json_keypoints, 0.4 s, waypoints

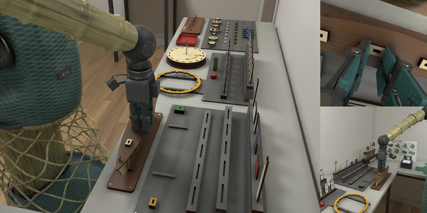R 569 -72 89, 0 0 -100, -31 95 0, 21. Base. Camera 960 -615 591, -43 71 -56, 86 51 -1
{"arm": {"points": [569.0, -72.2, 209.3, 574.8, -91.6, 89.2, 562.2, -52.4, 89.3]}, "base": [0.0, 0.0, 0.000]}

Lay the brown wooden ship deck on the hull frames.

{"arm": {"points": [568.6, -72.0, 209.1, 576.5, -97.2, 89.0, 560.1, -46.4, 89.2]}, "base": [0.1, 0.0, 0.000]}
